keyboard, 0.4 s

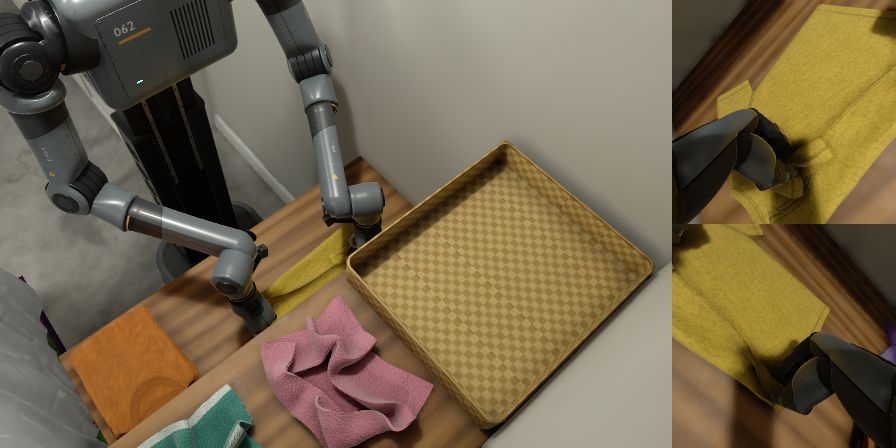R -162 1198 438, -29 91 30, 64 42 -65, 17, tips 17 29 124, 25 63 125, 6 63 125, -14 63 121. L 79 1196 593, -21 91 37, -42 -42 80, 17, tips 17 -30 124, 25 -63 125, 6 -62 124, -14 -63 121. Base. Camera 2010, 2 87 49, 100 -2 0

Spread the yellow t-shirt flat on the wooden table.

R> d1 r1 s2 z10 thumb 0 -5 0 index 1 6 0 middle 0 6 0 ring -1 5 0 L> d1 r1 s1 z10 thumb 0 6 0 index 1 -5 0 middle 0 -6 0 ring -1 -5 0
